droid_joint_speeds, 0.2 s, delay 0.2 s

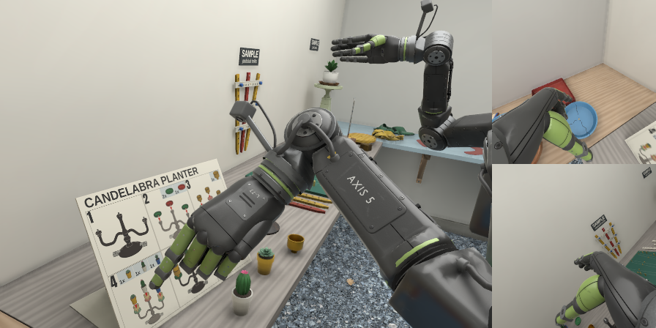R joints 67 35 -26 130 32 -88 115, 505 -121 569, 62 75 -23, 78 -61 13, 96, tips 15 -12 123, 21 106 124, 4 106 125, -13 107 122, -28 104 102. L joints -32 67 45 131 34 -105 115, 341 537 276, 45 6 -89, 11 -99 -1, 72, tips 15 12 123, 16 -106 124, 6 -43 74, -10 -40 66, -21 -39 59. Torso joints 448. Base. Camera 27 833 545, 60 -74 -29, -76 -65 9

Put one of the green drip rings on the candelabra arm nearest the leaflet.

[-0.04, 0.04, 0.04, -0.01, 0.03, 0.05, -0.02, 0.00, 0.000, 0.000, 0.000, 0.000, 0.000, 0.000, 0.000, 0.000, 0.000, 0.000, 0.000, 0.000, 0.000, 0.000, 0.000, 0.02, 0.05, -0.04, 0.03, 0.01, -0.04, 0.06, 0.26, 0.000, 0.000, 0.000, 0.000, 0.000, 0.000, 0.000, 0.000, 0.000, 0.000, 0.000, 0.000, 0.000, 0.000, 0.000, 0.000, 0.054, -0.064, 0.00]
